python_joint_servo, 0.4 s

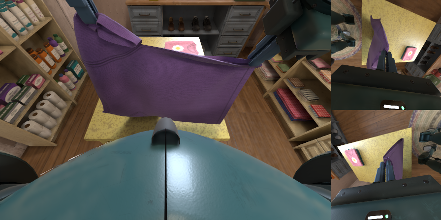R joints 133 58 -95 133 -72 92 -15, 342 -196 1122, 37 0 -93, -93 -1 -37, 5. L joints 147 39 -96 117 -58 93 -14, 335 122 1208, 35 1 -94, 94 -1 35, 4. Torso joints 365. Base. Head 0 56. Camera 100 0 1280, 56 0 -83, 0 -100 0
right.servo_j([2.330, 1.007, -1.653, 2.320, -1.258, 1.611, -0.266])
right.gripper.move(0.005)
left.servo_j([2.558, 0.679, -1.678, 2.036, -1.010, 1.621, -0.236])
left.gripper.move(0.004)
torso.move(0.365)
base.move(0.000, 0.000, 0.000)
head.move(0.002, 0.979)

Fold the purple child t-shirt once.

right.servo_j([2.426, 1.002, -1.582, 2.281, -1.160, 1.686, -0.275])
right.gripper.move(0.006)
left.servo_j([2.624, 0.652, -1.631, 1.939, -0.964, 1.700, -0.268])
left.gripper.move(0.006)
